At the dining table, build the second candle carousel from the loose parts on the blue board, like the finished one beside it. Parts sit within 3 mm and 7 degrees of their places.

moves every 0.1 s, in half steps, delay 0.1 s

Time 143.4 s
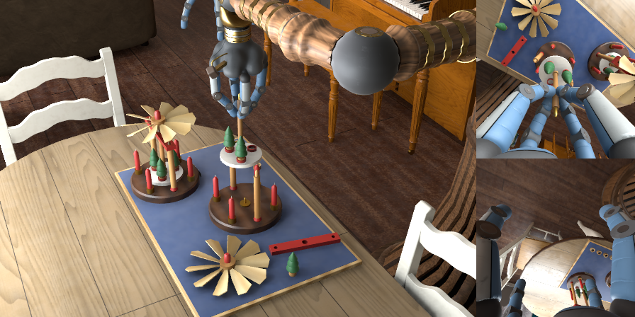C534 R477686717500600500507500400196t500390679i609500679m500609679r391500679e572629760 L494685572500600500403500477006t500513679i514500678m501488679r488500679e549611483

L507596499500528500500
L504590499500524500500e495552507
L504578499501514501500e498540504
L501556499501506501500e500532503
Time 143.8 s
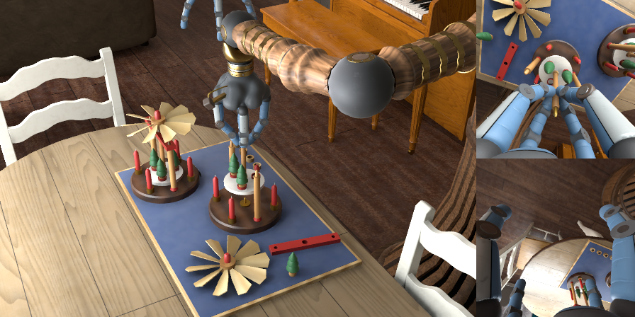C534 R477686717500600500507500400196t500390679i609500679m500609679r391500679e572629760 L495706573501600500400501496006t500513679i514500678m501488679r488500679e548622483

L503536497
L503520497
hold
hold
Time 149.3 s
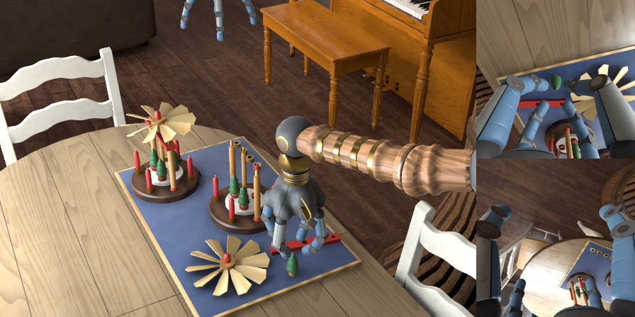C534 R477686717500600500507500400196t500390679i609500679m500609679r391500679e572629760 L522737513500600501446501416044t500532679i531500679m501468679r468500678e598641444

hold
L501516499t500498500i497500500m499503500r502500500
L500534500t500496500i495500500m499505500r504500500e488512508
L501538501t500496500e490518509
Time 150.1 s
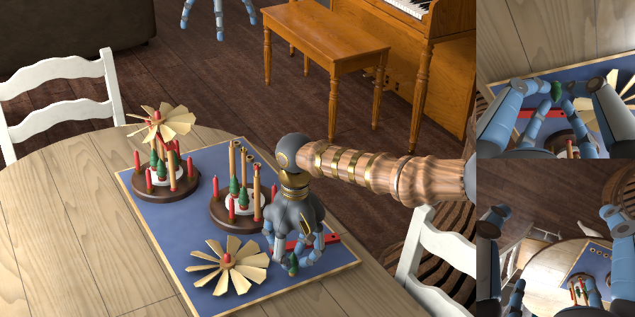C534 R477686717500600500507500400196t500390679i609500679m500609679r391500679e572629760 L522746513500600500446500416032t500526679i525500679m500475679r473500679e597645446

Lt500496500i495500500m500505500r505500500
Lt500496500i495500500m500505500r505500500
Lt500496500i494500500m500506500r505500500
Lt500496500i494500500m500506500r505500500
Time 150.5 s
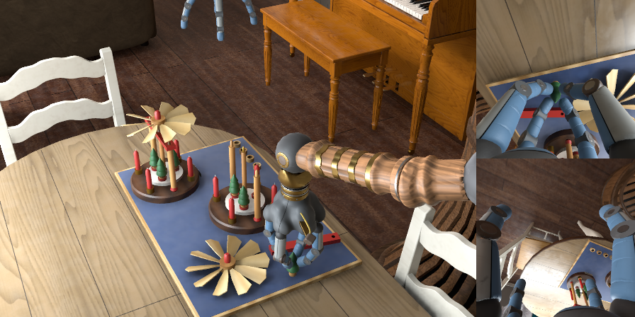C534 R477686717500600500507500400196t500390679i609500679m500609679r391500679e572629760 L522746513500600500446500416021t500521679i520500679m500480679r478500679e597645446

Lt500495500i494500499m500506499r505500500
Lt500499499i496500498m500504498r503500498
Lt500496497i492500495m500508495r507500495
L503498500t500493495i488500492m500513492r511500493
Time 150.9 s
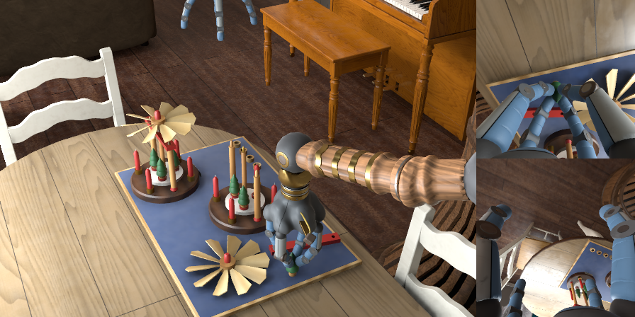C534 R477686717500600500507500400196t500390679i609500679m500609679r391500679e572629760 L522746513500600500446500416016t500519680i517500680m500483680r481500680e597645446

L503482500i487500493r512499494
L501462501
L502440514500498500500i488499493
L504426531500496500500
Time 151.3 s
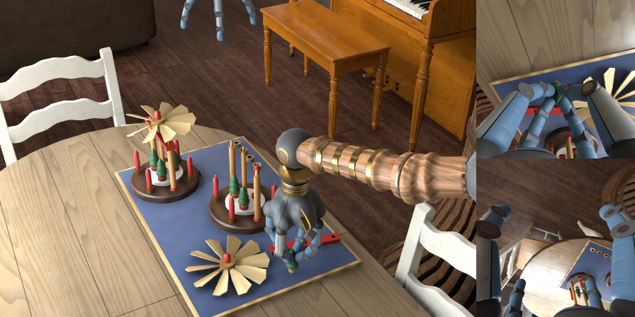C534 R477686717500600500507500400196t500390679i609500679m500609679r391500679e572629760 L522742513500600500446500416014t500519678i516500679m499484679r482500678e597643445

L506426556500494500500
L507434577500494500500e448478522
L504440587500494500500e436478530
L503442588500492500500e433484535
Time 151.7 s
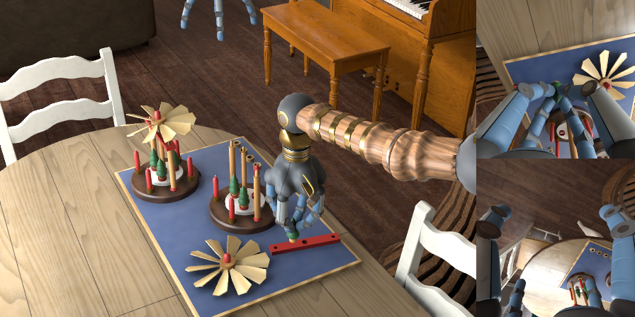C534 R477686717500600500507500400196t500390679i609500679m500609679r391500679e572629760 L523727524499600500450500414014t500518678i516500679m499484679r482500679e591637447

L503442588501492499500e432484538
L497442588501492499500
L485442583501492499500
L472442580501492499500
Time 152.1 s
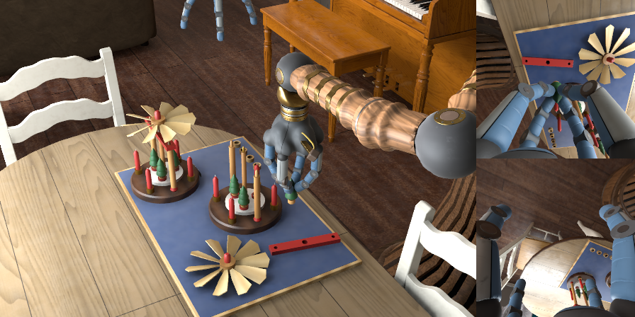C534 R477686717500600500507500400196t500390679i609500679m500609679r391500679e572629760 L523714544499600500455500411014t500518678i516500679m499484679r482500679e577633455

L460442575500492500500
L450442571500494500500t500494497i490500495m501510495r509500495e430472562
L449444566503494500500t500495498i492500496m501508496r508500496e436472564
L451452562501492501500e442476564
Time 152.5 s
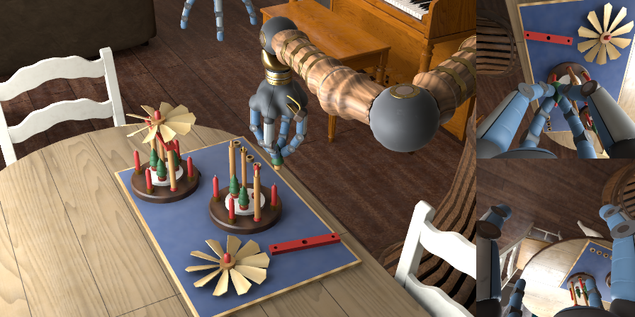C534 R477686717500600500507500400196t500390679i609500679m500609679r391500679e572629760 L514701561500600500460500408014t500518678i516500679m500484679r481500679e561628468

L460482554501494501500e452494558
L467514545501496501500t500495497i491500495m500508495e463510549
L477552528501496501500t500494496i490500494m500510494r509499495e478534533
L486582515i489500494r510500495e489550523
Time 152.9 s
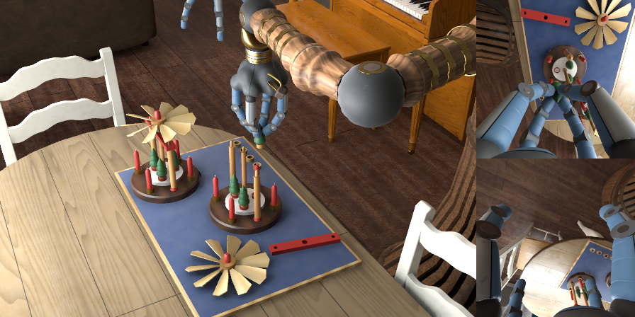C534 R477686717500600500507500400196t500390679i609500679m500609679r391500679e572629760 L505697574500600500465500406015t500519679i516501679m500484679r482500679e551625480

L495600507t500493496i488500494m501511494r511500494e495554518
L500604500
L503596497
L503584497m500511494
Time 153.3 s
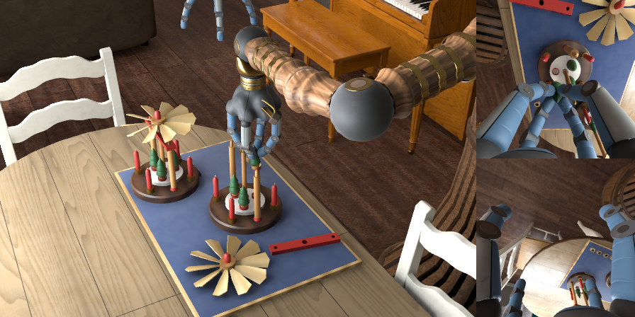C534 R477686717500600500507500400196t500390679i609500679m500609679r391500679e572629760 L502717576500600500466500406015t500519678i516501679m500484679r482500678e549636483

L503562497
L504540499e499520508
L503518497
hold
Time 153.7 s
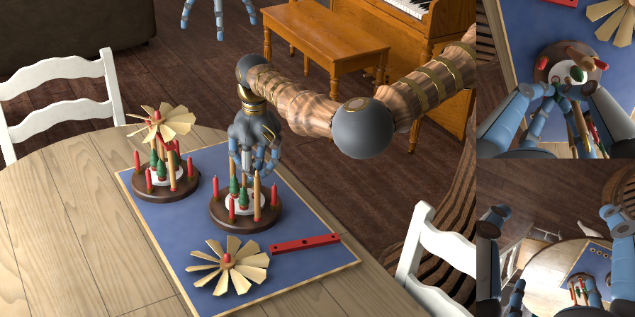C534 R477686717500600500507500400196t500390679i609500679m500609679r391500679e572629760 L502732576500600500466500406015t500519678i516501679m500484679r482500678e550645485

hold
hold
L503504500
L503512500
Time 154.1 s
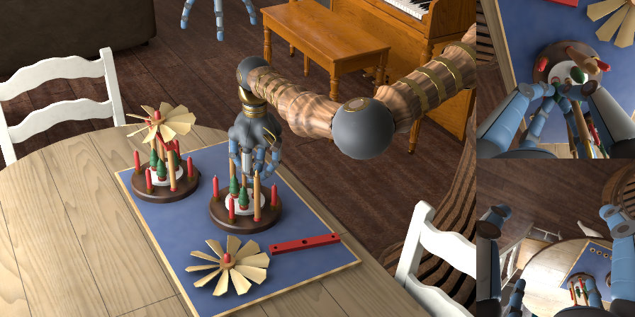C534 R477686717500600500507500400196t500390679i609500679m500609679r391500679e572629760 L503733576500600500466500406015t500519678i516501679m500484679r482500678e551645484

L504514499
L503512497
L503514497
L503514500
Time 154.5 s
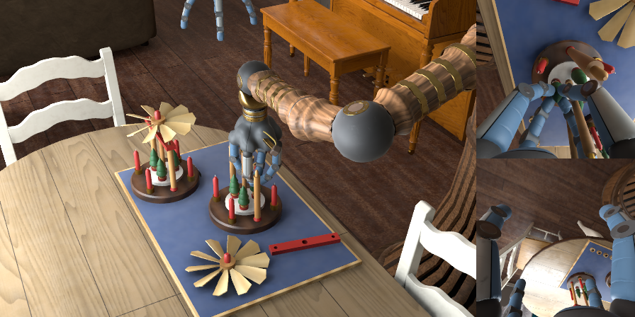C534 R477686717500600500507500400196t500390679i609500679m500609679r391500679e572629760 L503736576500600500466500406015t500519678i516501679m500484679r482500678e551646485

L503508500
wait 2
Lt500496498i494500496m500506497r506500497
Lt500499500i499500500m500501500r501500500
Lt500501500i501500500m500499500r499500500
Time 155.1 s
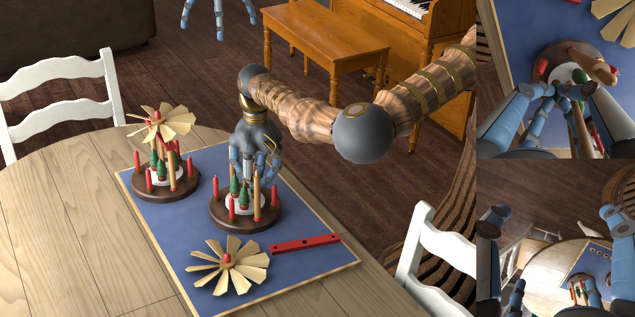C534 R477686717500600500507500400196t500390679i609500679m500609679r391500679e572629760 L503738576500600500466500406015t500519678i516501679m500484679r482500678e551648485

Lt500502500i502500500m500498500r498500500
Lt500502499m500498499r498500499
Lt500503500i503500500m500497500r497500500
Lt500509500i512500500m500489500r491500500
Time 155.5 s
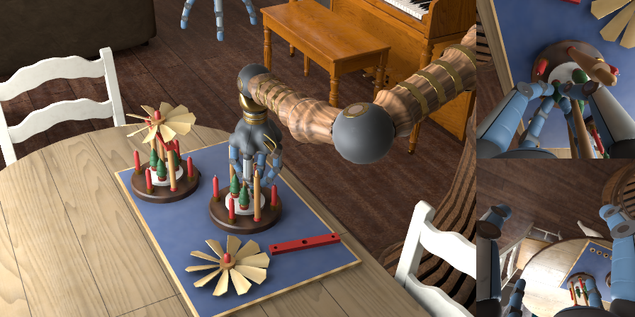C534 R477686717500600500507500400196t500390679i609500679m500609679r391500679e572629760 L503738576500600500466500406019t500521678i518501679m500482679r480500678e551648485

Lt500514501i516500500m500484500r486500501
Lt500518501i519500500m500481500r483500501
Lt500516500i517499500m500482500r484500500
Lt500509500
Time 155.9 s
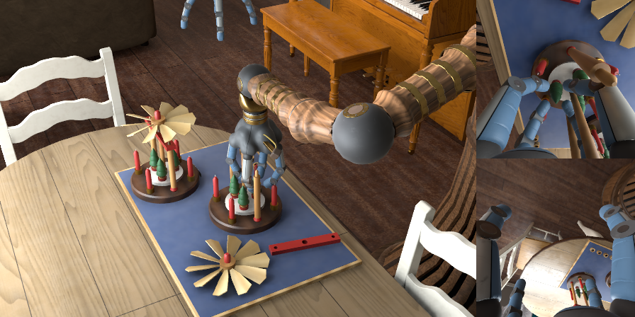C534 R477686717500600500507500400196t500390679i609500679m500609679r391500679e572629760 L503738576500600500466500406047t500535679i532501679m500468678r467500679e551648485

hold
hold
Li501500500
hold
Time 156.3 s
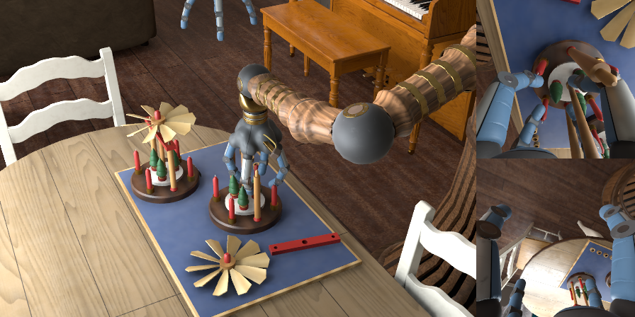C534 R477686717500600500507500400196t500390679i609500679m500609679r391500679e572629760 L503738576500600500466500406068t500544679i543500679m500456679r457500678e551648485

hold
hold
L501498499
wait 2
L503496497
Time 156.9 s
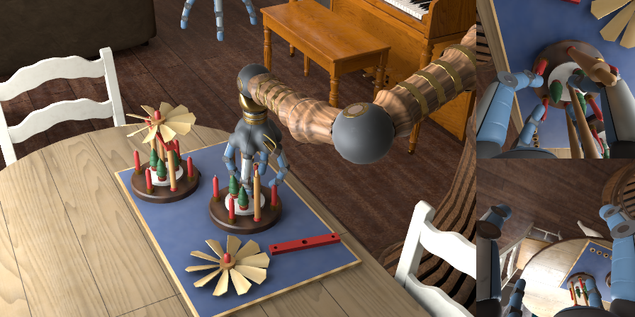C534 R477686717500600500507500400196t500390679i609500679m500609679r391500679e572629760 L503738576500600500466500406068t500544679i544500679m500456679r457500678e551648485

hold
L501488499
L501472499
L501448499e493470498
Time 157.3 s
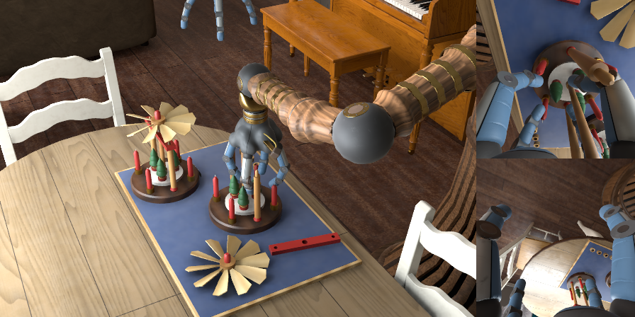C534 R477686717500600500507500400196t500390679i609500679m500609679r391500679e572629760 L503736576500600500466500406068t500544679i544500679m500456679r457500678e551647485

L503424497e492458497
L503406497e492454497
L504398499e492448497
L504398496500496500500e492448499
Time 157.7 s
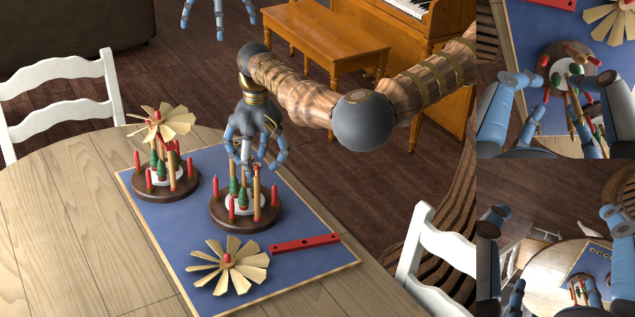C534 R477686717500600500507500400196t500390679i609500679m500609679r391500679e572629760 L503721576499600500466500406068t500544679i544500679m500456679r457500678e550639483

L507406496500490500500e496452496
L513420494500482497500
L522434489500474497500
L532462482500468500500
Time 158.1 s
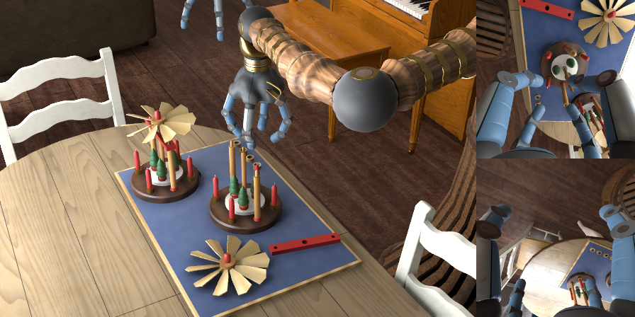C534 R477686717500600500507500400196t500390679i609500679m500609679r391500679e572629760 L504701576499600500473500404068t500544679i544500679m500456679r457500678e550628481

L544498477500468500500
L551528473501468499500e523518475
L551544473501466499500
L551548473500464500500
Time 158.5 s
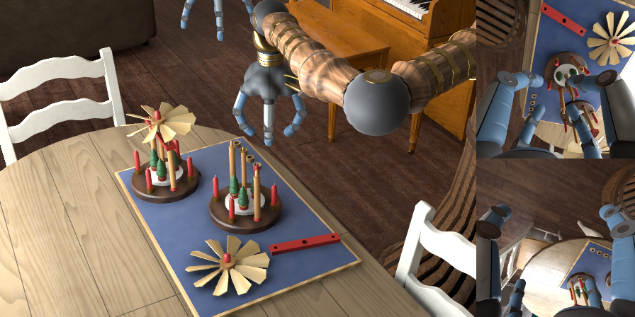C534 R477686717500600500507500400196t500390679i609500679m500609679r391500679e572629760 L513699571499600500497500400068t500544679i544500679m500456679r457500678e554628475

L551548471499464499500
L549548468500464497500
L542550463501464499500
L533550455500464500500
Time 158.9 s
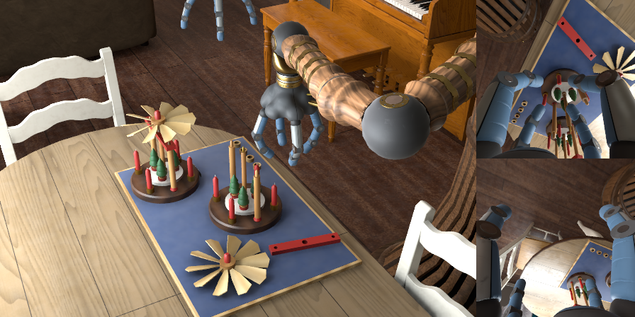C534 R477686717500600500507500400196t500390679i609500679m500609679r391500679e572629760 L523710565500600500525500403068t500544679i544500679m500456679r457500678e562636468

L524550449500464500500e543528470
L516548446500464500500
L512548444500464500500
L512548444500466500500
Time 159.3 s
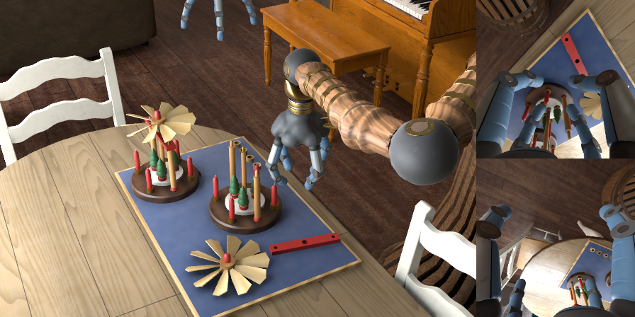C534 R477686717500600500507500400196t500390679i609500679m500609679r391500679e572629760 L528721555499600500551501414068t500544679i544500679m500456679r457500678e572643460

L511548443500464500500
L510550445500464500500
L510554451500464500500
L509560462500466500500e534536494
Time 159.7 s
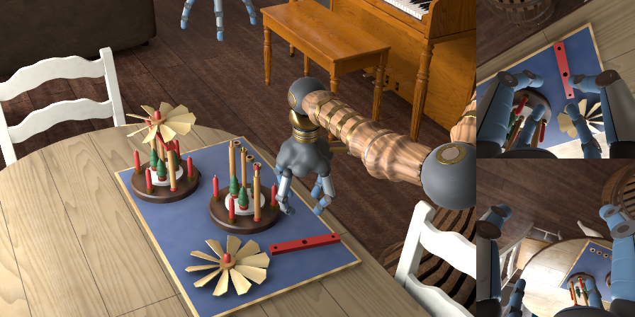C534 R477686717500600500507500400196t500390679i609500679m500609679r391500679e572629760 L530732543500600500572501431068t500544679i544500679m500456679r457500678e585651454

L506566476497472500500
L502558490499482501500
L502544496500492500500
L503526497
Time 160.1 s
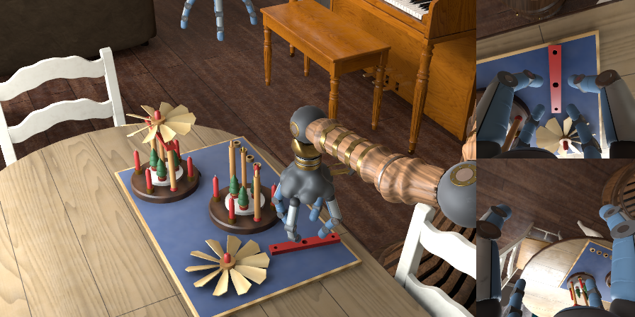C534 R477686717500600500507500400196t500390679i609500679m500609679r391500679e572629760 L531746537500600500585500448068t500544679i544500679m500456679r457500678e591659453

hold
L503500500
hold
hold
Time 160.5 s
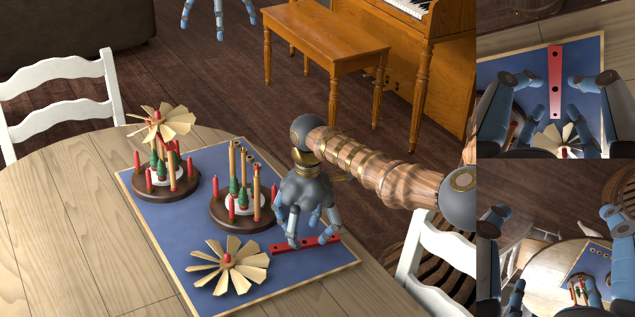C534 R477686717500600500507500400196t500390679i609500679m500609679r391500679e572629760 L531749537500600500586500448068t500544679i544500679m500456679r457500678e592661454

hold
L500514500t500497500i497500500m500502500r502500500
L500528500t500495500i495500500m500504500r504500500
L503532500t500495500m500504500
L501526499t500495500i495500500m500504500r504500500
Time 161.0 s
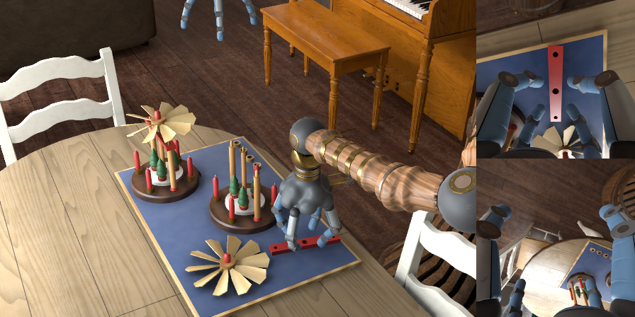C534 R477686717500600500507500400196t500390679i609500679m500609679r391500679e572629760 L531753537500600500586500448064t500541679i542500679m500457679r458500678e592663454

L501514499t500495500i495500500m500504500r504500500
Lt500495500i495500500m500504500r504500500
Lt500495500i495500500m500504500r504500500
Lt500495500i494500499m500504500r504500500
